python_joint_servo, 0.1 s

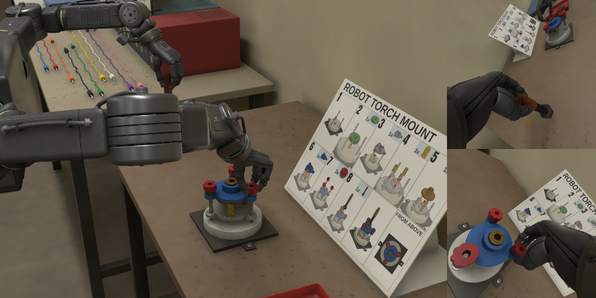R joints 109 39 -123 107 65 -39 56, 551 -101 117, 0 0 -100, 88 47 0, 18, tips 10 26 104, 22 56 106, 4 57 106, -9 36 47, -18 35 43. L joints 103 87 -99 110 104 -58 -21, 464 361 189, 0 0 -100, -76 65 0, 15, tips 14 -24 105, 19 -52 106, 3 -50 105, -10 -45 102, -23 -46 92. Torso joints 703. Base. Camera 260 -1041 715, 22 86 -46, 97 -25 -2
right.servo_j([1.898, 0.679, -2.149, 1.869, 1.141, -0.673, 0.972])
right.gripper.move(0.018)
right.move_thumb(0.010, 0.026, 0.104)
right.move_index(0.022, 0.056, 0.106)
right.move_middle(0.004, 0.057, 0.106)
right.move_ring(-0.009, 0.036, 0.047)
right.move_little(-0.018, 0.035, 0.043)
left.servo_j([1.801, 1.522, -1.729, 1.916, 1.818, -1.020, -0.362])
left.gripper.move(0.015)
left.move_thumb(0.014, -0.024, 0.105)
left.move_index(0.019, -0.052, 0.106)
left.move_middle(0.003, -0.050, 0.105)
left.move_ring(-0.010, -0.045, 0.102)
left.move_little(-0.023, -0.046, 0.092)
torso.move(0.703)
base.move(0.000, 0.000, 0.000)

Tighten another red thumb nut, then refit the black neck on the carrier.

right.servo_j([1.881, 0.659, -2.117, 1.910, 1.020, -0.832, 1.256])
right.gripper.move(0.003)
right.move_thumb(0.020, 0.053, 0.091)
right.move_index(0.017, 0.035, 0.098)
right.move_middle(0.004, 0.039, 0.097)
right.move_little(-0.018, 0.034, 0.043)
left.servo_j([1.803, 1.523, -1.727, 1.919, 1.816, -1.022, -0.359])
left.gripper.move(0.000)
left.move_thumb(0.016, -0.039, 0.100)
left.move_index(0.017, -0.038, 0.101)
left.move_middle(0.004, -0.048, 0.105)
